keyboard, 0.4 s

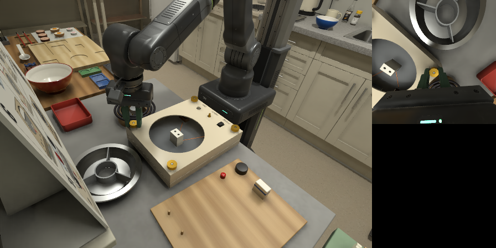R -120 411 478, 0 100 0, -100 0 4, 22. Base. Camera 1345, 5 65 76, 100 -8 0

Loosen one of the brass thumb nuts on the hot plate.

> q49 x22
